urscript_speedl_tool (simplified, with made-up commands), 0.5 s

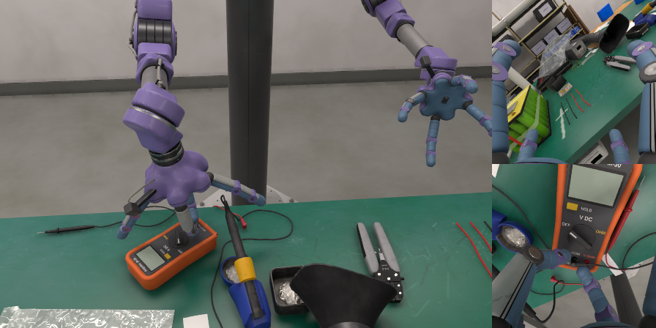R -109 659 633, 17 98 3, -15 0 99, 20, tips 0 -20 179, 145 0 158, 0 20 179, -146 0 157. L 477 567 853, -22 7 -97, -97 -13 21, 195, tips 0 110 179, 110 0 179, 0 -110 179, -110 0 179. Camera 723, 0 62 78, 100 0 0

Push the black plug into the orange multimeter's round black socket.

right: speedl(in_tool([0.008, -0.004, 0.001, 0.00, 0.00, 0.00]), a=5)
right: rq_move(231)
right: set_thumb([0.000, 0.000, 0.000])
right: set_index([0.000, 0.000, 0.000])
right: set_middle([0.005, -0.002, -0.001])
right: set_ring([0.000, 0.000, 0.000])
left: speedl(in_tool([0.000, 0.000, 0.000, 0.00, 0.00, 0.00]), a=5)
left: rq_move(0)
left: set_thumb([0.000, 0.000, 0.000])
left: set_index([0.000, 0.000, 0.000])
left: set_middle([0.000, 0.000, 0.000])
left: set_ring([0.000, 0.000, 0.000])
